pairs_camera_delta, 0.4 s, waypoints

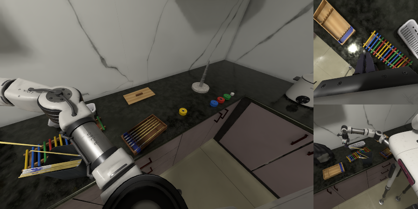R -655 114 354, -19 72 67, 0 -68 73, 5. Base. Head -14 43. Camera 1479, 0 -73 -68

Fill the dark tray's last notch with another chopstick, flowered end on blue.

position x=+97 y=-14 z=+16 rotation rx=+0.9 ry=-0.5 rz=-11.1 grip=-5 | base forward=+0 left=+0 turn_left=+0.0
